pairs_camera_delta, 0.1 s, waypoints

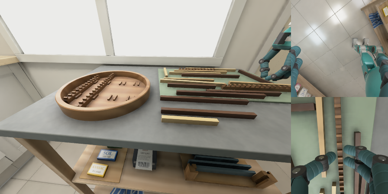R 456 -80 358, 0 85 53, -8 53 -84, 12, tips 0 -15 144, 12 15 146, -12 14 145. L -433 26 -257, 1 84 54, 69 -39 60, 126, tips 0 75 145, 12 -74 147, -12 -74 147. Base. Head -46 33. Camera 196, 0 -84 -54

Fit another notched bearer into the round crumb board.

R: position x=+0 y=+29 z=+18 grip=+5 thumb thumb_x=+0 thumb_y=-3 thumb_z=+1 index index_x=+0 index_y=+2 index_z=+2 middle middle_x=+0 middle_y=+3 middle_z=+1 | L: position x=-1 y=+0 z=+0 | base forward=+0 left=+0 turn_left=+0.1 | head pan=+0.1 tilt=+0.0
